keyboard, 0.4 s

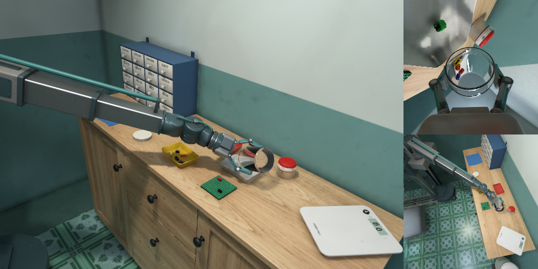R 198 533 792, 92 33 -22, 39 -69 61, 78. Camera 613, 2 49 87, 100 -4 0

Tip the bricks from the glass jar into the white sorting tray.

> a3 f1 w7 k10 q3 x10
